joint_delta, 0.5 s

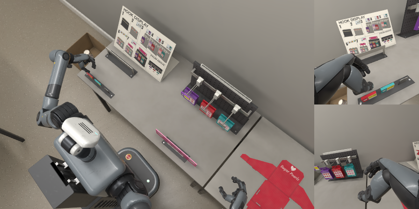R joints 26 129 -64 104 -154 -45 -53, 420 -452 301, 17 72 -67, 98 -16 7, 53, tips 16 12 124, 27 82 125, 6 82 125, -13 40 66. L joints -26 31 45 105 77 -80 -18, 314 557 117, 3 -41 -91, -99 -12 3, 25, tips 17 -26 124, 25 -67 125, 6 -68 124, -13 -40 66. Torso joints 695. Base. Camera 176 -340 1584, 19 29 -94, 76 -65 -5

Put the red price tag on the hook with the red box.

R500499500499499500501501t500500500i500500500m500500500r500500500 L493503540434536501413499t500499500i500500500m500501500r500500500 B500500500
